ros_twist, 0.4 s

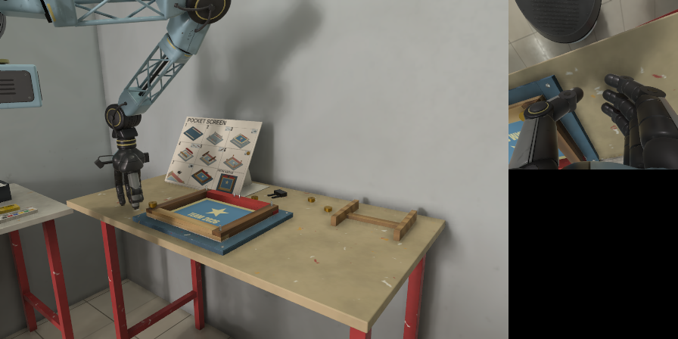R 395 263 44, 1 1 -100, 0 100 1, 34, tips 0 -30 176, 30 27 178, 0 27 178, -30 28 178. Camera 168 -948 433, 48 84 -25, 86 -50 -2

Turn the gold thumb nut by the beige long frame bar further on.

twist: {linear: {x: 0.042, y: -0.130, z: 0.110}, angular: {x: 0.06, y: -0.05, z: 0.08}}
gripper: {position: 0.033}
thumb: {thumb_x: 0.000, thumb_y: 0.000, thumb_z: 0.000}
index: {index_x: 0.000, index_y: 0.000, index_z: 0.000}
middle: {middle_x: 0.000, middle_y: 0.000, middle_z: 0.000}
ring: {ring_x: 0.000, ring_y: 0.000, ring_z: 0.000}
